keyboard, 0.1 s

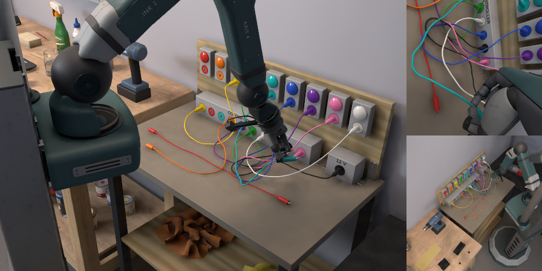R 210 676 1006, 33 86 -40, 37 27 89, 0, tips 17 37 106, 19 53 108, 7 45 63. Base. Camera 1656, 0 51 86, 100 1 0

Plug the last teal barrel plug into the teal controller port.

> a17 f1 w19 k1 q3 j1 thumb 0 1 0 index 0 -1 0
